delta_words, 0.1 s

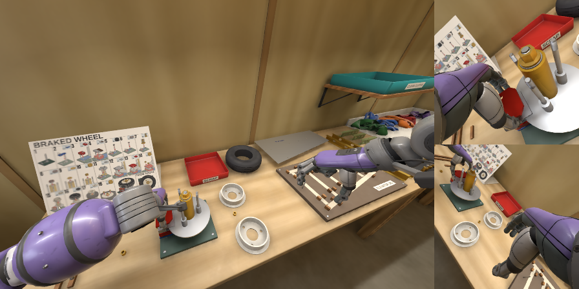R 268 304 257, 0 100 0, -69 0 72, 70, tips 15 4 125, 24 89 125, 6 89 125, -10 40 66. L -175 447 273, -2 100 0, 31 1 -95, 59, tips 15 -10 124, 24 -84 125, 7 -83 125, -10 -42 56. Base. Head 1 33. Camera 1372, 0 54 84, 100 0 0

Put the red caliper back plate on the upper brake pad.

R right 0t500499500i500500500m500500500r500500500 L left 1 down 6 tipleft 1 close 15t501482498i499508499m500510498r500500500 B500500500 E501499
